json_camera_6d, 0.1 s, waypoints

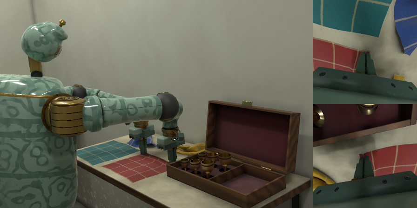R 68 243 1570, 9 98 20, -78 19 -60, 2. L -58 217 1740, 8 98 21, 79 -19 58, 2. Base. Camera 586, -8 -97 -21
{"right": {"position": [0.068, 0.243, 1.570], "rotation": [0.626, 0.104, -0.773, -0.775, 0.192, -0.602], "gripper": 0.002}, "left": {"position": [-0.058, 0.217, 1.740], "rotation": [-0.608, -0.119, 0.785, 0.791, -0.185, 0.584], "gripper": 0.002}, "base": [0.000, 0.000, 0.000]}

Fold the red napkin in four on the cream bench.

{"right": {"position": [0.064, 0.235, 1.566], "rotation": [0.625, 0.098, -0.775, -0.776, 0.193, -0.601], "gripper": 0.002}, "left": {"position": [-0.063, 0.209, 1.736], "rotation": [-0.609, -0.122, 0.784, 0.790, -0.182, 0.585], "gripper": 0.003}, "base": [0.001, 0.000, -0.001]}
